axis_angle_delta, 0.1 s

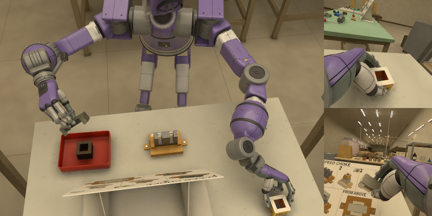R 652 -230 263, 39 60 -70, 86 4 51, 23, tips 15 28 125, 23 65 126, 6 65 125, -10 43 55. L 766 430 32, 70 18 -69, 25 -97 0, 47, tips 15 -15 124, 24 -77 125, 6 -77 125, -10 -40 64. Base. Camera 1174 84 1056, -60 -5 -80, -8 100 0

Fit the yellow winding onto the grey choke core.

right position: 0.0 0.0 0.1; gripper: 0.8; thumb: 0.4 2.1 -0.6; index: -0.1 -1.0 -0.3; middle: 0.0 -0.8 -0.3; ring: 0.0 0.0 0.0
left position: 0.0 0.0 0.7; gripper: 3.2; thumb: 0.2 -2.2 -0.4; index: -0.1 1.2 -0.2; middle: 0.0 1.3 -0.3; ring: 0.0 0.0 -0.3
base: 0.0 0.0 0.0
